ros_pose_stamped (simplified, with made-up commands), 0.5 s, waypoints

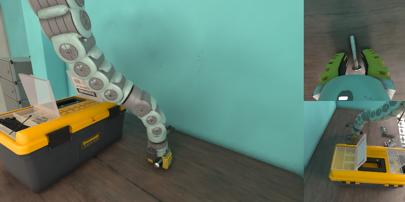R 545 81 15, 18 19 -97, 76 -66 1, 34. Camera 397 -427 434, 19 93 -31, 98 -18 6
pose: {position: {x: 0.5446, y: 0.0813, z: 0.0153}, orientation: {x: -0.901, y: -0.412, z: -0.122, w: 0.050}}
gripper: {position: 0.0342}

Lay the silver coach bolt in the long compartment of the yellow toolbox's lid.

pose: {position: {x: 0.5452, y: 0.0811, z: 0.0149}, orientation: {x: -0.900, y: -0.416, z: -0.120, w: 0.051}}
gripper: {position: 0.0004}
